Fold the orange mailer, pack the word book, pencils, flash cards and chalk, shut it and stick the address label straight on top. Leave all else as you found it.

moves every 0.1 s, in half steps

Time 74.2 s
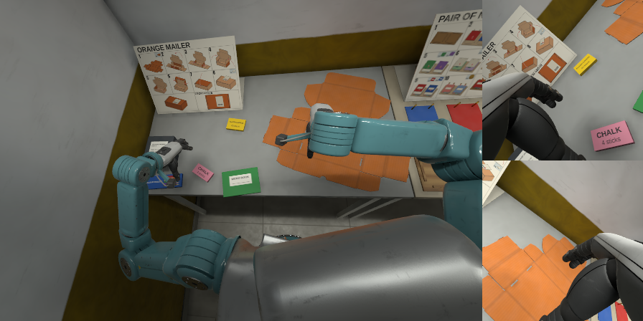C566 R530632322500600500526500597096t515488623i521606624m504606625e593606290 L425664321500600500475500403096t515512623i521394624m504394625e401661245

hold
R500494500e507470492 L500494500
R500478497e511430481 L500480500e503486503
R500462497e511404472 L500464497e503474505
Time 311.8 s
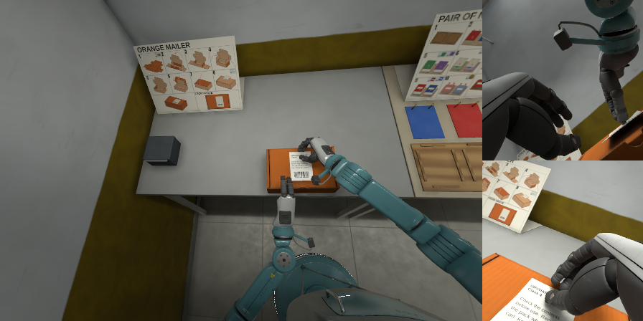C566 R529683331453585522500475597010t517534625i521559626m504559626e607665251 L512675300505546588498589454022t515472624i521434625m504434625e461678192

L500502506
hold
Rt489500499 L500502503
hold
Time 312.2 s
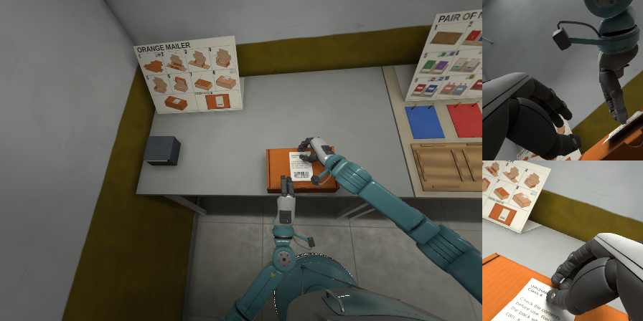C566 R529683331453585522500475597009t516535624i521559626m504559626e607665251 L512675300505546588498589454022t515472624i521434625m504434625e462678192

hold
hold
Rt490498500
R509518505 L493500505
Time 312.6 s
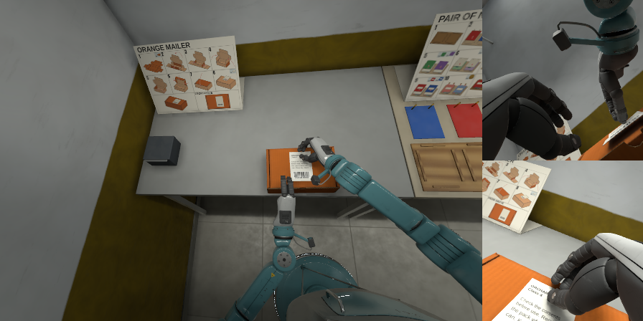C566 R529683331453585522500474597008t515536624i521559626m504559626e607665251 L512675300505546588498589454022t515472624i521434625m504434625e462678192

R509502505t490497500 L457492519
R507486501497502497500t490494500i500502500m500502500 L417484534
R501480472493500499500t493487500i500507500m500507500e508500499 L397478540
R493480438492498501500t501490500e510510488 L394476538
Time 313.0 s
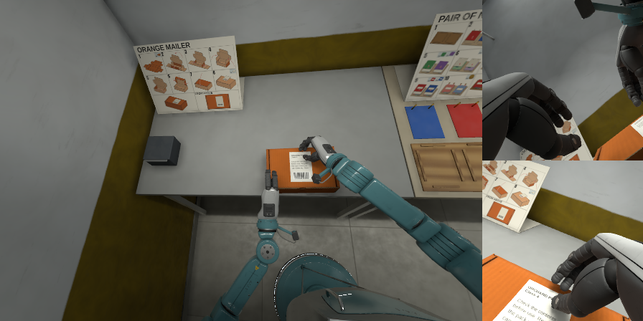C566 R529681329454586520500477597015t506531624i521561626m504562625e608665252 L498672306505547588498588453022t515472624i521434625m504434625e452673194

R492494424489498501500t508496501 L395476536
R492510430489498501500t509500501 L402478534e444456513
R495528456492498501500t506502500 L438486523
R499536483
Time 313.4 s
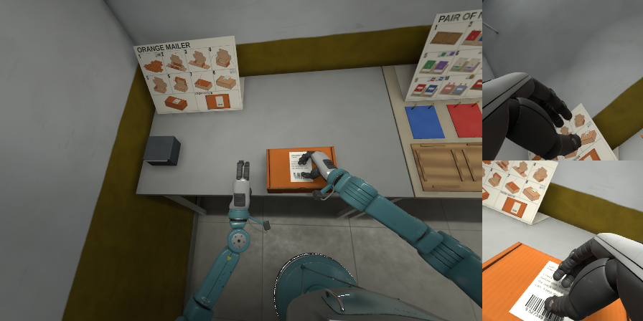C566 R528681316453587514499483599024t513527625i521566626m504566626e609670247 L480668313505547588498588453022t515472624i521434625m504434625e440664196

R500524497
R501516498
L499502502
R503508500m500499500
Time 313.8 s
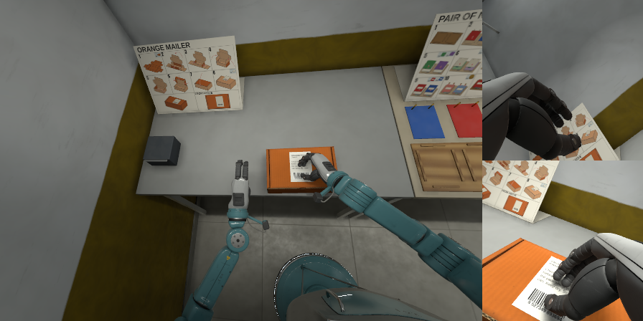C566 R528684315452587514499483599023t516529624i521566626m504567625e609670246 L479668313505547588498588453022t515472624i521434625m504434625e440664196

R510474501t499498501
R524438500
R555432495t500499500e539486516
R586456492t500501500e580486511
